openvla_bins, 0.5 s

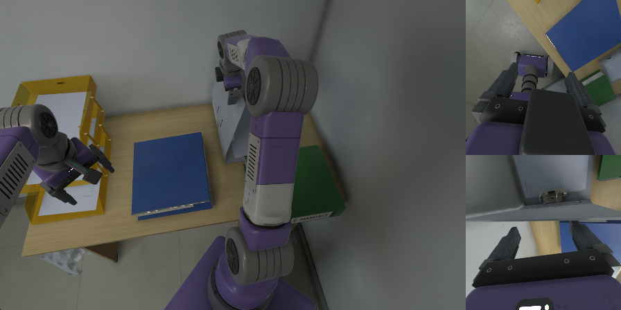R -13 -229 869, -7 21 97, 18 96 -20, 94. L -334 64 596, -3 48 88, 63 -67 39, 94. Camera 951, 0 -53 -85

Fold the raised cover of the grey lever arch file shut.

205 139 176 128 128 128 255 156 122 221 166 136 178 255
